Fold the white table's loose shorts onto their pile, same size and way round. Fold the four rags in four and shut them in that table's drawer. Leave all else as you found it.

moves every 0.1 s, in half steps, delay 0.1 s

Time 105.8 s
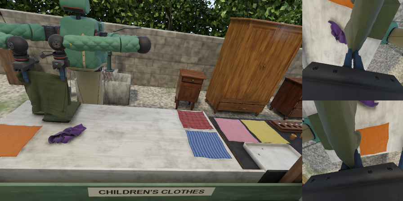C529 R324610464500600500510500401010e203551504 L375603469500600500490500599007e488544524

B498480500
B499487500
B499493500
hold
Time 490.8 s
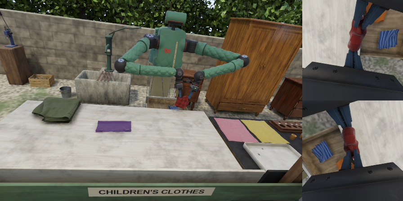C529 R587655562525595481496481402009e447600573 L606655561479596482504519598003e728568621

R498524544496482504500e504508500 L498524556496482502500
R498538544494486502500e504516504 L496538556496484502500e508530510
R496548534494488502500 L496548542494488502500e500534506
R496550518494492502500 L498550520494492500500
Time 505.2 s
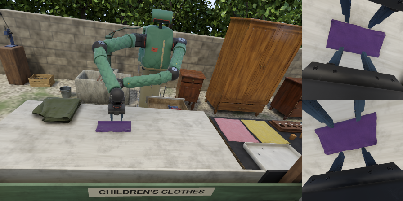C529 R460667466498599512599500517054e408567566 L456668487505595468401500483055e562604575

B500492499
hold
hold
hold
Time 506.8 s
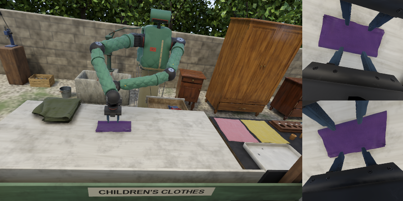C529 R455675467498599512599500517054e402571567 L452674487505595468401500483055e554607576

R500528508500502500500e528530490 L500528502
R500530508 L500530504
R500530504 L502528504
R500530504498500502500 L502528502
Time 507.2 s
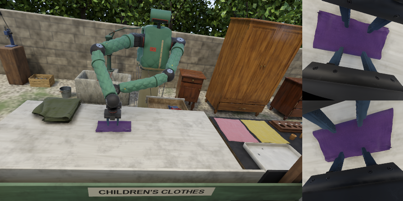C529 R454681468498599513599500516054e403573567 L452681487505595468401500484055e553609577

R500528502 L502528502
R502528502 L502528504
R502524504 L502522504
R502514504500500500500 L502516502
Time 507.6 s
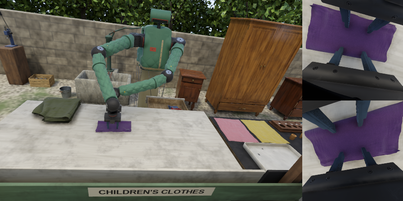C529 R454689468497599512599501516054e405578566 L452688487505595468401500484055e550613579

hold
R500506502
hold
hold
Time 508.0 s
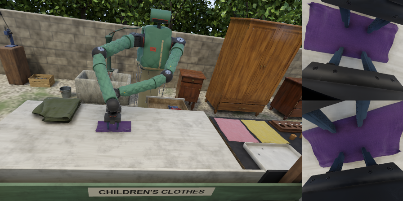C529 R454689468498599512599500516054e406579566 L451689487505594467401500484055e549613580

R500506502500500502492 L502504502500500502490
L502504502500500502490
L502504502500500500497
R500506504500500500503
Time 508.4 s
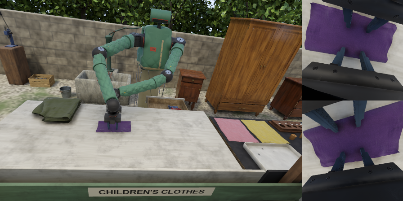C529 R454689468498599512599501516046e406579566 L452689486505594467401500484048e549613580

R500504504500500500494 L502502502502500502490
L502502502502500502490e476496506
R502504502500500502490 L502502502500500500496
L502502502500500500503
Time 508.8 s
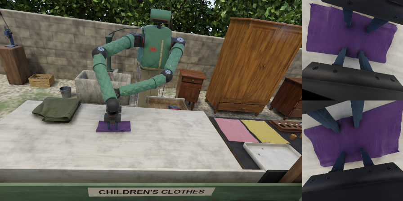C529 R454689468498599512599500516039e406579566 L451689486505595468401500484038e549612579

R502504504500500500494 L502502502500500502495
hold
R500504504 L504502502500500500490
hold
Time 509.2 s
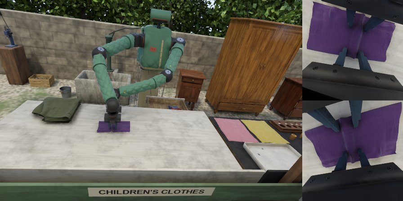C529 R454689468498599511599500516033e406579566 L452689486505595468401500484032e549612579

R500504504502500502492 L502502502500500500495
hold
R502504504500500500493 L502502500500500500490
R502504502 L502500500500500500490
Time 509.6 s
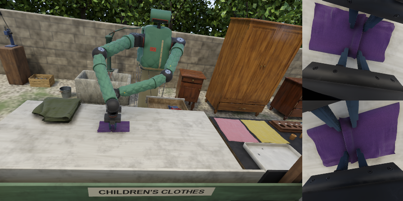C529 R454689468498599512599500516019e406579566 L451689486505595468401500484017e549612579

R502504502500500502492 L502500500500500500495
Re530512490
hold
R502504504500500500494 L504500502498502502493
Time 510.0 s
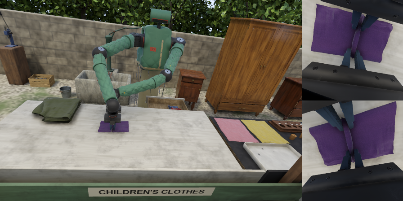C529 R454689467497599512599501516012e407578566 L451689486505595468401500484013e548612579

R502502504500500500494 L504500502498502502493
L504500500500500500500
hold
hold
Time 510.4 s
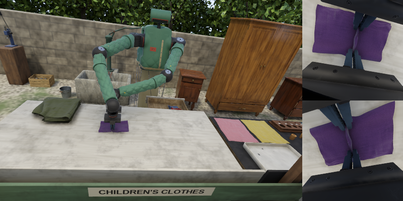C529 R454689467497599512599501516005e407578566 L451688486504595468401499485005e549612579

hold
L504500502
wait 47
R502492502 L504490502
R502480502502500500500 L504478502
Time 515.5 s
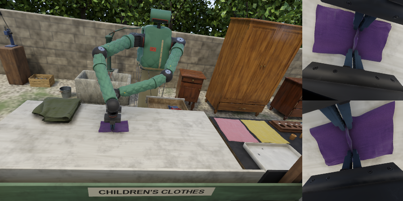C529 R454689467497599512599501516005e407578566 L452688486504595468401499484004e550612579

R502466504 L502466502
R502456504 L502458504502500500500
R502452504 L502454506
R502456504502500500500 L502458506
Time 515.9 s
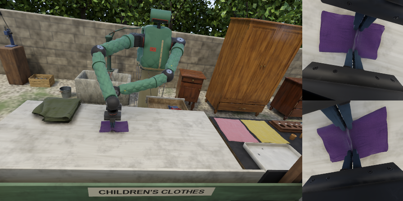C529 R454681467497599512599501516005e404574566 L452681486504595469401499484004e552610577

R502462502 L502466504
R500474502e524502488 L502476500502500500500
R500486502e526508486 L502484500
hold
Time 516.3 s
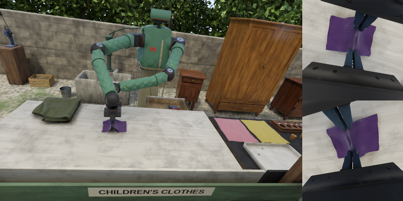C529 R454676467497599514599500516005e404571566 L452676485504595470401500485004e552607576

hold
L502496504
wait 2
L502496504
R502494502 Le474494506
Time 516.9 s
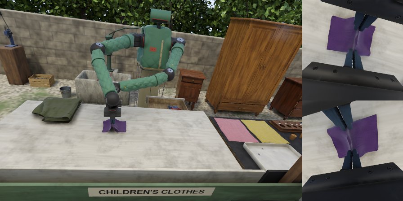C529 R454676467497599513599500516005e404571566 L452676486504595470401500484004e553608576

L504496504
hold
R502496504
hold
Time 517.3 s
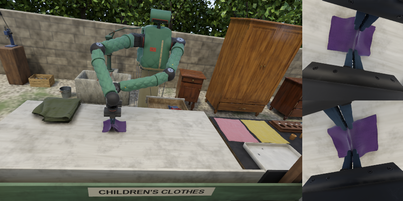C529 R454676467497599514599500516005e404571566 L452676486504595470401500484004e553607576

R502484504500502500500 L500484504
R502464504502504500500 L502462506500502500500
R504444506502506500500 L506444508502506500500
R506434512502508500500 L510434512502510500500
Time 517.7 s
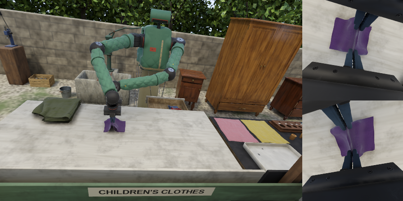C529 R455669468498599514599500513005e402568567 L452669486504595470401500487004e556605575

R510434522504512500500e504482498 L520434522502514500500e520478488
R518438534504520500500 L532440534504520500500
R526450546502524500500 L542450546504524500500
R532460556502526498500 L550460556502526498500
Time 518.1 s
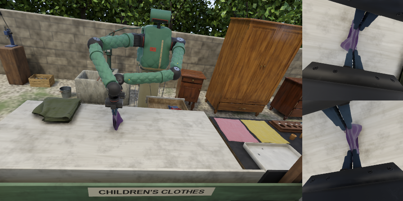C529 R458657474500599516600500500005e396561570 L458657493500596471400500501004e570601571

R534470560504526498500 L554472558502526498500
R534482556504526500500e496496502 L552484556504524500500e566504498
R534490558504526500500e498496502 L552492556506524500500e566506502
R536492558504524500500e498500502 L552494554504524500500
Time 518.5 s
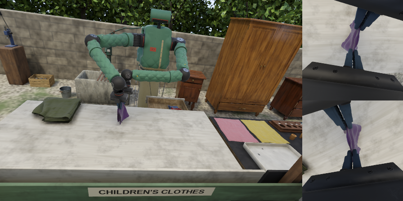C529 R464653485504598518599499483005e391558573 L468653503496596473401501517004e584602570

R538494562504524500500 L556496558504526500500
R538492562504524500500 L556494558504526500500
R540492566504526500500 L556492558504524500500
R542494566504526500500e498502500 L556496560504524500500e562502514
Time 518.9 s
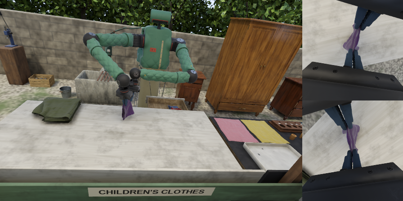C529 R473652500508598519593500462005e386556577 L481652517490597477407500538004e605604573

R542494566504524500500 L556496558504524500500
R542494566502524500500 L558496558504524500500
R542498568504524500500 L558498560506526500500
R544496566504524500500e502504498 L556496558504526500500
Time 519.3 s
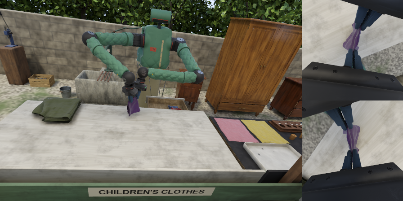C529 R482652514511597520584501446005e383555579 L493652529486597482416498554004e621604577

R542496566504526500500e506496496 L556496558504524498500
R542496568504526500500 L554498560504524498500
R542496568504524500500 L552498558504524500500
R542496566504522500500 L552496556504522502500
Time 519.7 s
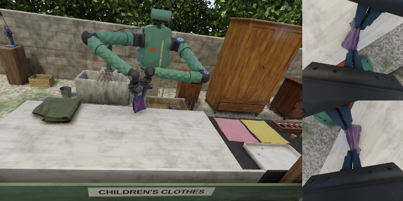C529 R491652528515597520573503431005e382553580 L505652542484598487427498569004e635604582

R542498564504520502500e516502488 L552498556506520502500
R544500566504520502500e516500488 L552502556506520502500
R544500566504520502500e520504486 L552502554504520502500
R542504566504518502500e518508486 L552504554504520502500
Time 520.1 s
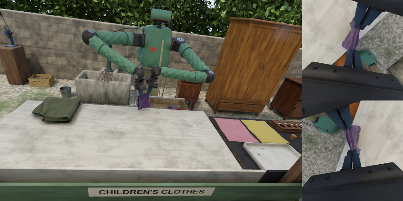C529 R500653542517597520561506421005e384552579 L516652553481598492439494579004e648605589

R544502566504518502500e526508482 L552502554506520502500
R546504568504520502500e528506480 L552504554506520502500e554498534
R544504566506520502500e530510480 L552506556504520502500
R544504566504520502500e528506480 L550506556504520502500
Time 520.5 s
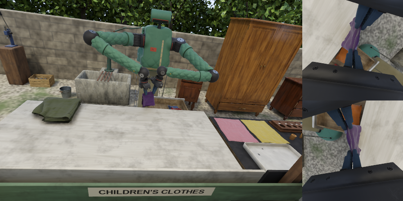C529 R510654556518596521549510413005e388552576 L527654565478598498452491587004e661604597

R542508568504520504500e532508478 L546510556506520502500
R542508568504520502500e534508478 L546508554504520502500
R540510568504520502500 L546508556504520502500
R538508566504520502500 L542508556504520502500
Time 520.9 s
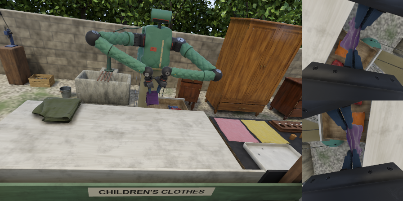C529 R518656568519596520537512408005e392552573 L535656575477597504464488592004e669604603

R536510568506518502500 L540512558506518502500
R534510566506516502500 L536512558506516502500
R530512568506514502500e536516480 L534512560506514502500
R532516574508510502500e544516476 L534516564508512502500
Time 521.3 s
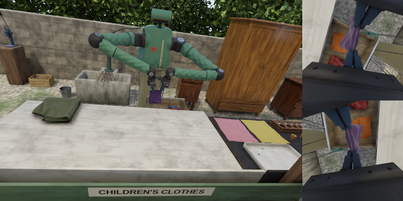C529 R526659585520595522522517404005e401555568 L545659589476596512477483596004e680604614

R530520570508508504500 L532520564510510502500
R530524572508508504500 L532524564510508502500
R526530572510508502500 L528530566508508504500
R522530566510508502500 L522530562508508504500
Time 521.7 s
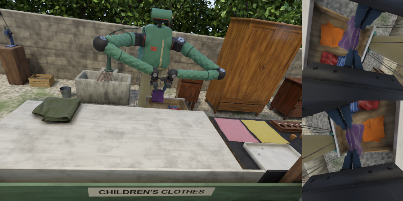C529 R533665600519594527516524404005e410561563 L552665603475595520485476596004e687606624

R518534564508508502500e536542486 L518532560510508502500
R514536560508508502500e534540488 L514538556510508502500e512516524
R508544554510506502500e524546492 L510544552510506502500
R504552548510502502500 L504552548510502500500
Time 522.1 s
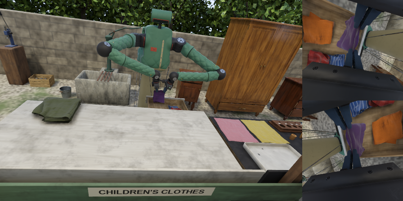C529 R537672611519593531511530405005e416568561 L555672613474593527490470595004e690609630

R502556542510500500500 L502554540508500500500
R500544530506500500500 L500544530506500500500
R498528516504500500500 L498528518504500500500
R498512508 L498512508
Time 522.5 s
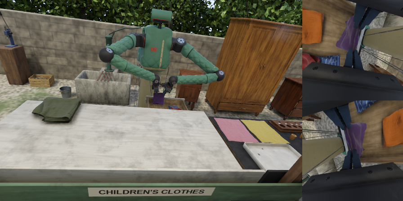C529 R537683619519591537510536407005e420580561 L556683621474591532490464593004e690615635

hold
hold
hold
hold
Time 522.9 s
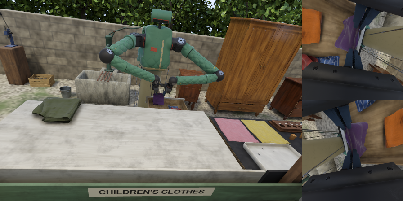C529 R537684619519591538510536407005e420580561 L556684621474591532490464593004e690615635

R496498502 L496498500
R494498500
R496498500 L496498500
hold
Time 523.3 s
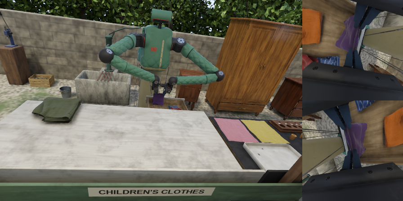C529 R537684619519591538510536407005e420580561 L556684621474591532490464593004e690615635

hold
hold
hold
hold
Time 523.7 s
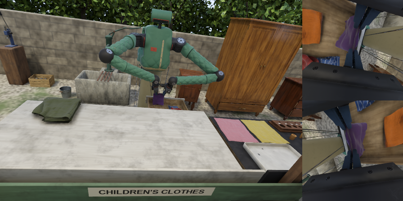C529 R537684619519591538510536407005e420580561 L556684621474591532490464593004e690615634

hold
hold
hold
hold
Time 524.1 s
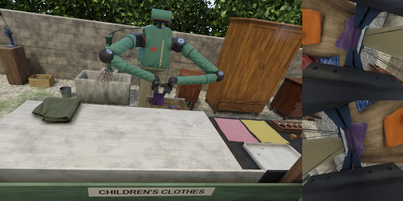C529 R537684619519591538510536407005e420580561 L556684621474591532490464593004e690615634

hold
hold
hold
hold
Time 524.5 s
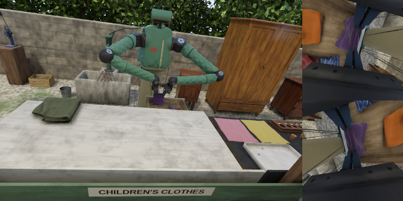C529 R537684619519591538510536407005e420580561 L556684621474591532490464593004e690615634

hold
hold
hold
R498508510 L496506510502500500500
R496518516502500500500 L496516516
